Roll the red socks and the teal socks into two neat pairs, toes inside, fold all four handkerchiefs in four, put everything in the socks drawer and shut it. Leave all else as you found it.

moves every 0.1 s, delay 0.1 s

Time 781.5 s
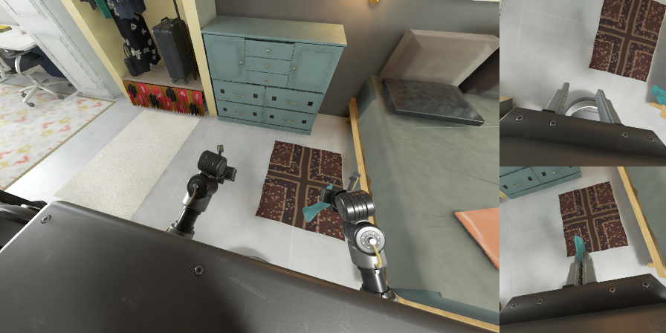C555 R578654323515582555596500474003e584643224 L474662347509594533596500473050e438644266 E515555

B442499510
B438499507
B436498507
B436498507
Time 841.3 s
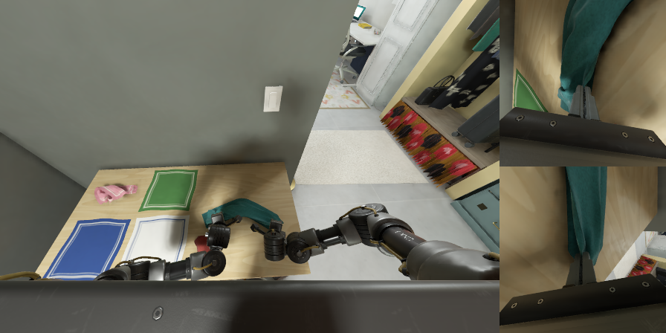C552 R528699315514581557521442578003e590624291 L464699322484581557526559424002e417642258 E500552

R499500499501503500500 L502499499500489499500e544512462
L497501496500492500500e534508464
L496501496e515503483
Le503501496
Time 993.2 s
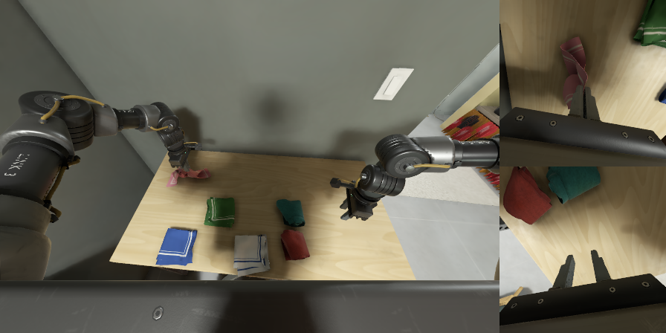C552 R584646309500600500526500597032e637551296 L426659368500600500491500400002e398556324 E500552

hold
hold
hold
L507516505
L513533511
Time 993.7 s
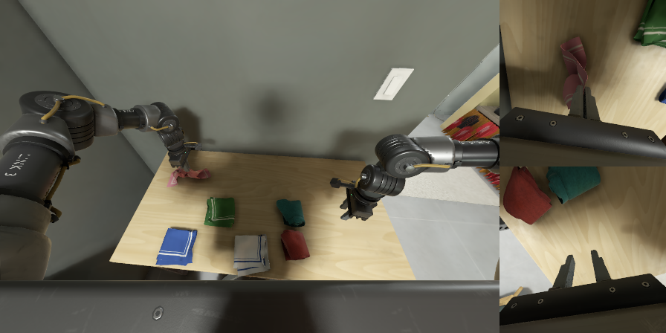C552 R584646309500600500526500597032e638551296 L427661369500600500491500400002e400558325 E500552

L517543514
L516539514500500500516
L510524508
hold
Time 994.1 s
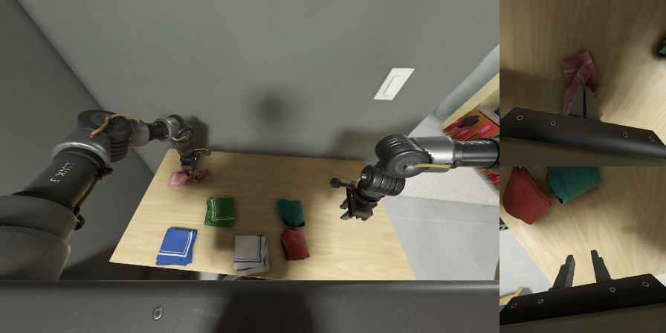C552 R584646309500600500526500597032e637551296 L433676373500600499491499400002e413571326 E500552

hold
hold
hold
hold
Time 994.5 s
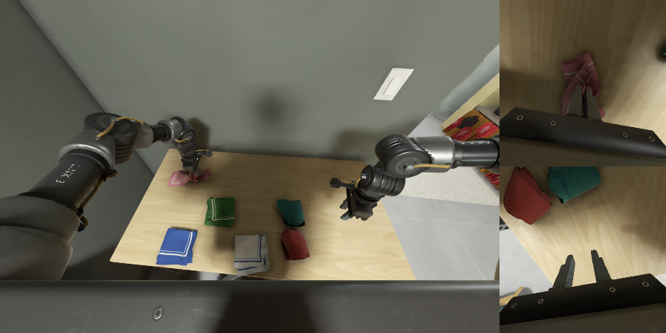C552 R584646309500600500526500597032e638551296 L433676374500600500491500400013e414571327 E500552

hold
L500499500500500500518
hold
L499497499
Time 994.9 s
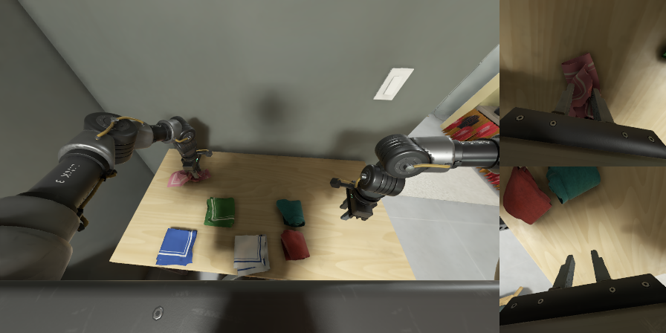C552 R584646309500600500526500597032e637551296 L433676374500600500491500400036e414571327 E500552

L496487498
L493475496
L490469495
L488471493500501500500
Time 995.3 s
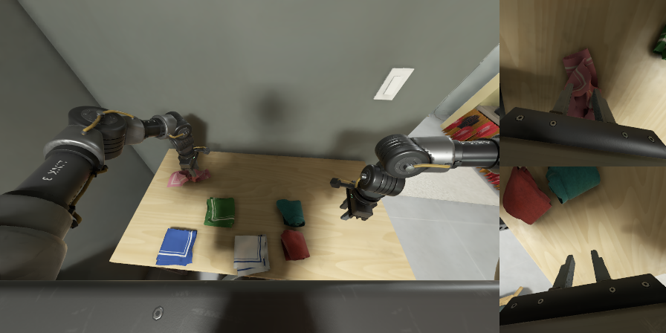C552 R584646309500600500526500597032e637551296 L430667372500600500491500400036e407564326 E500552

L477484490500505500500e474481492
L464498486500509500500
L457505484499511500500
L455507484500512500500
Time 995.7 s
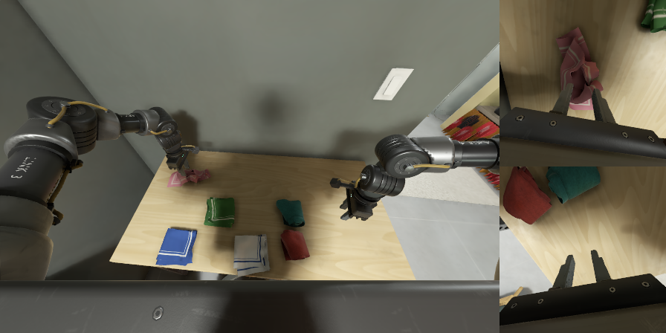C552 R584646309500600500526500597032e637551296 L417664367500600500480500402036e395559322 E500552

L456506484500512500500
L460505484500511500500e470503483
L475503490500507500500
hold
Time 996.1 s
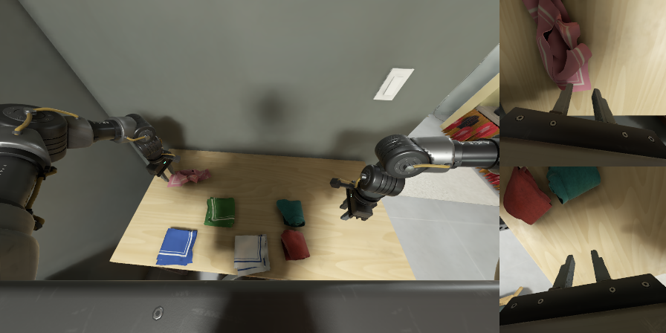C552 R584646309500600500526500597032e638551296 L402666362500600500466500406036e383560316 E500552

hold
hold
hold
L499505499500493500500
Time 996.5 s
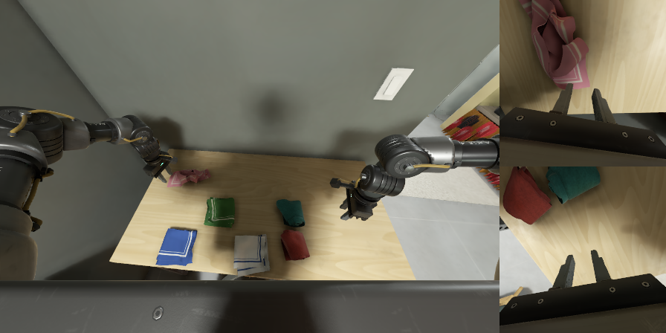C552 R584646309500600500526500597032e637551296 L401666361500600500466500406036e383560315 E500552

L498511498500486500500
L497514497500483500500
L498513498501484500500
L498514498501484500500
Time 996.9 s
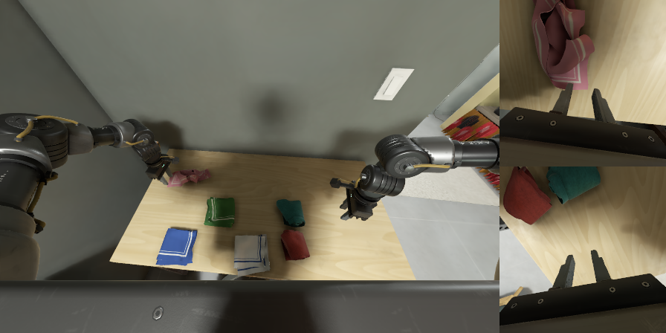C552 R584646309500600500526500597032e637551296 L401672360500600500487500401036e383564315 E500552

L498514498501485500500
L499517499501490500500
L500519500
L500516500
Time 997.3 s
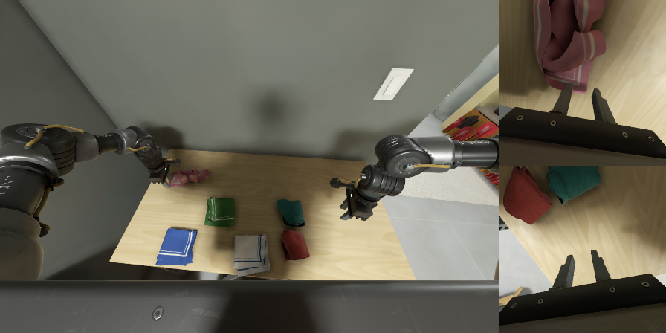C552 R584646309500600500526500597032e638551296 L400678360500600501502501400036e384570314 E500552

L500511500500500500500
L500505500
L500502500500500500494
L500501501
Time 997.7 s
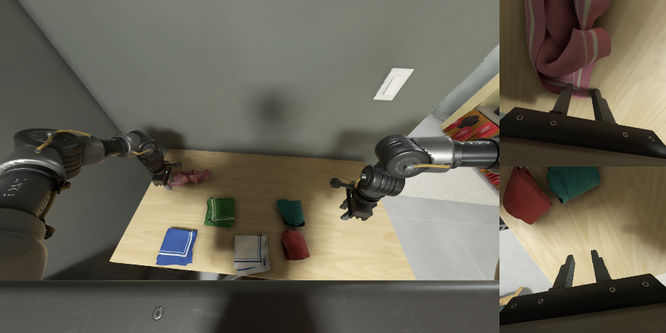C552 R584646309500600500526500597032e637551296 L400681360500600502502502400036e385572314 E500552

L500501503500500500487
L500501504
L500501504500500500490
L500501504499500500490
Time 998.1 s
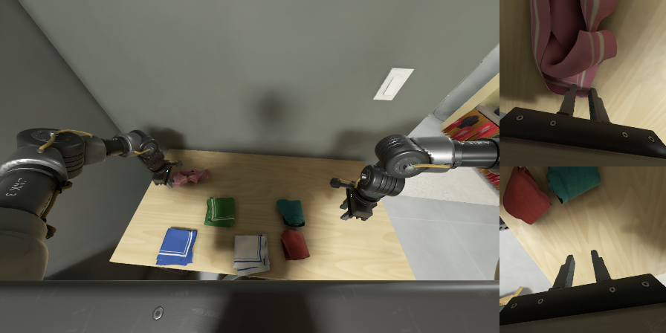C552 R584646309500600500526500597032e637551296 L400681362500600502502502400013e386573315 E500552

L500501504499500500493
L500501505500500500493
L500501505500500500493
hold
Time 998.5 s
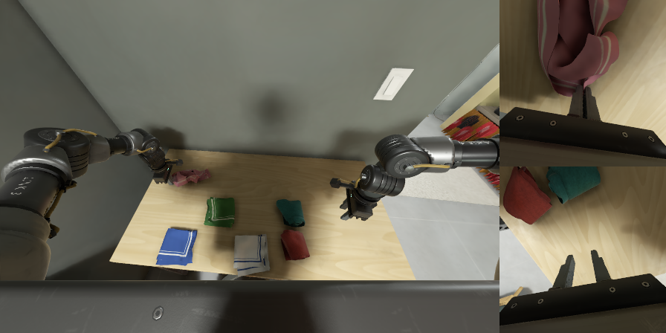C552 R584646309500600500526500597032e637551296 L400681364500600501502501400003e388573316 E500552

L499501501500500499495
hold
hold
hold
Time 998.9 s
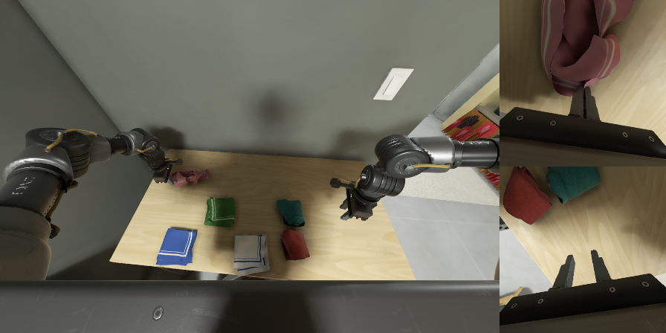C552 R584646309500600500526500597032e637551296 L400681364500600501502501400002e388573316 E500552

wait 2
L505485502500501500500
L511469504
L513460505499502500500
L514459505e501471506
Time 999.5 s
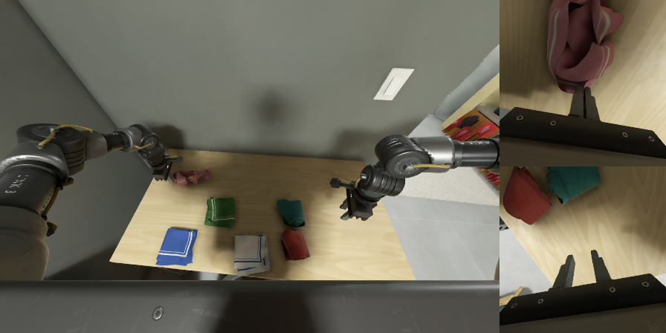C552 R584646309500600500526500597032e638551296 L403673365500600501501501400002e387566316 E500552

L514459505499502500500
L514459504
L513456502499502500500
L513452500
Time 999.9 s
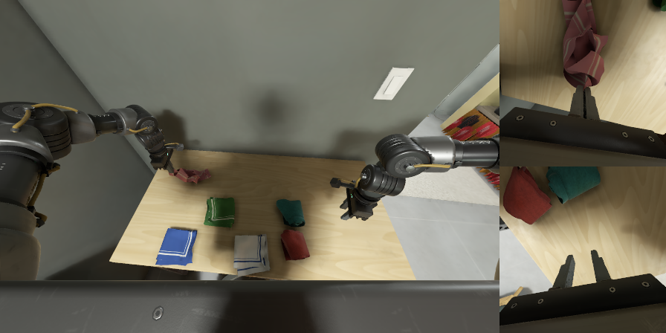C552 R584646309500600500526500597032e637551296 L409655367500600501498501400002e386554318 E500552

L514450499499502500500
L514451498499502500500
L515450498500502500500e503468499
L515450499500502500500e507462499
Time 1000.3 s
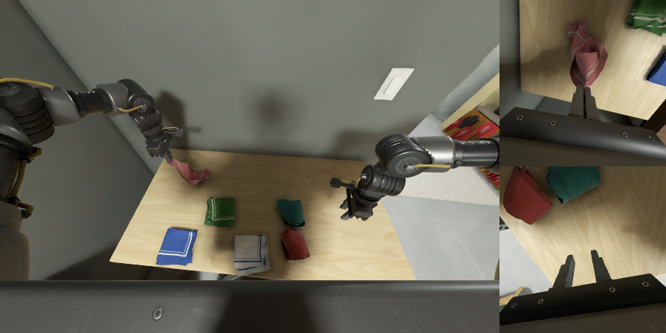C552 R584646309500600500526500597032e637551296 L414635367500600500496500400002e386541317 E500552

L514450499499502500500e510459498
L514450498499502500500e512459497
L514450498500502500500e512459495
L514454499500502500500e513462494
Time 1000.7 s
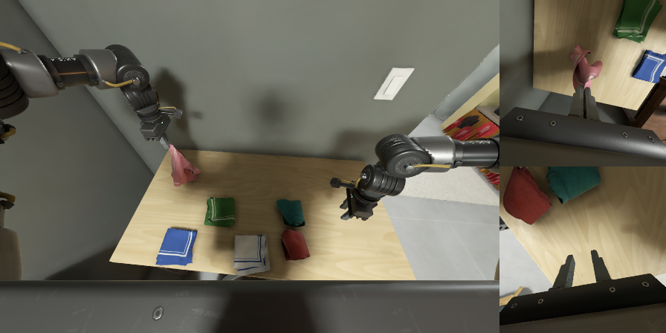C552 R584646309500600500526500597032e637551296 L420614366500600500493500400002e390524316 E500552

L508471499e510477497
hold
hold
hold
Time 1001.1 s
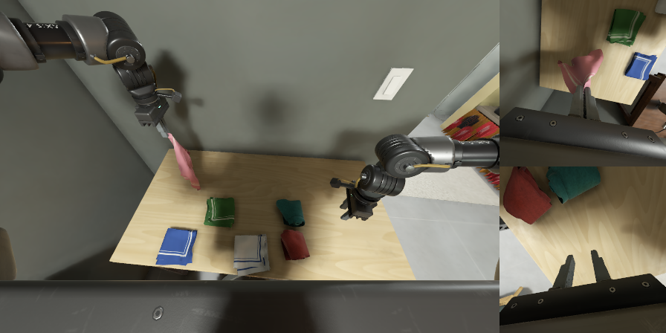C552 R584646309500600500526500597032e637551296 L423603366500600500492500400002e392518315 E500552

L500500500
hold
hold
hold
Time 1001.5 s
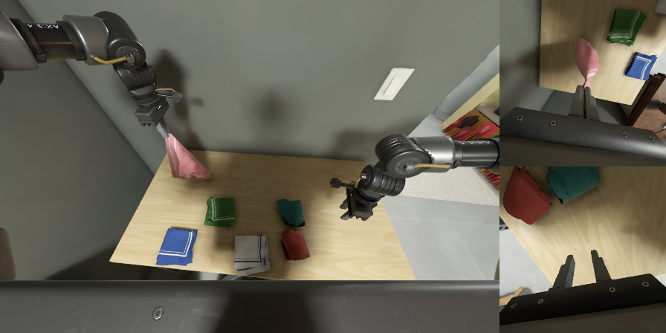C552 R584646309500600500526500597032e637551296 L423604366500600500491500400002e393518315 E500552

L500500500
hold
hold
hold
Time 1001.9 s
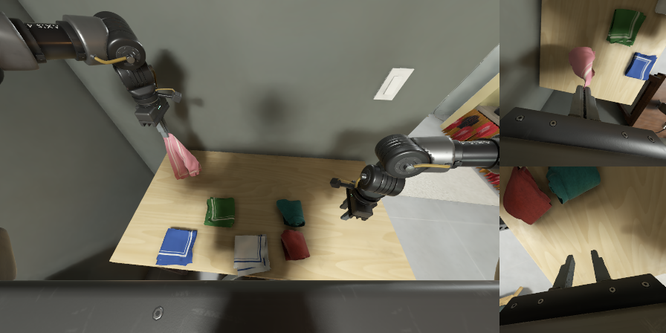C552 R584646309500600500526500597032e638551296 L424604366500600500492500400002e393518315 E500552

hold
R500497500 L500497500
R500491500e499490501 L500491500e501490500
R500483500e499482501 L500483500e501482500
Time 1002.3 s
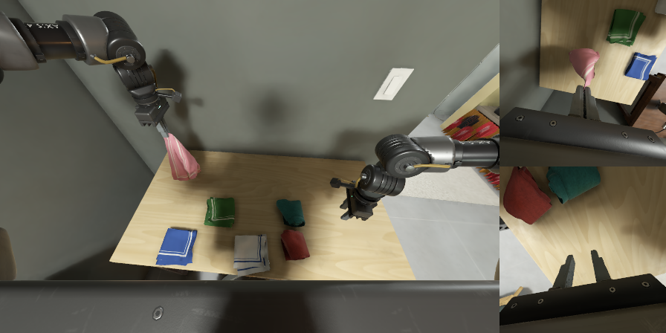C552 R584646309500600500526500597032e637550296 L424603366500600500492500400002e393517314 E500552

R500477500e499477501 L500477499e500478500
R500474499e500476500 L500474499e500477499
R500476499e500478500 L500476500e501478500
R500479500e500480500 L500479500e501479500
